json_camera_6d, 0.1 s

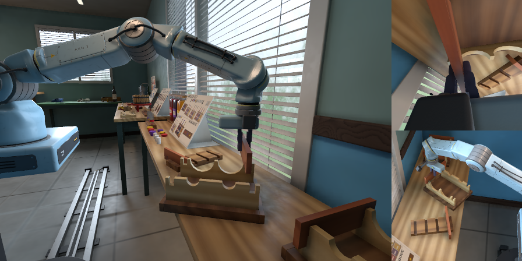R 142 45 556, 0 98 21, -99 -3 13, 11. Camera 1025, 0 -98 -21
{"arm": {"position": [0.142, 0.045, 0.556], "rotation": [-0.137, 0.210, -0.968, -0.991, -0.030, 0.134], "gripper": 0.011}}

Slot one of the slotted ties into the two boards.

{"arm": {"position": [0.155, 0.060, 0.539], "rotation": [-0.193, 0.207, -0.959, -0.981, -0.043, 0.188], "gripper": 0.000}}
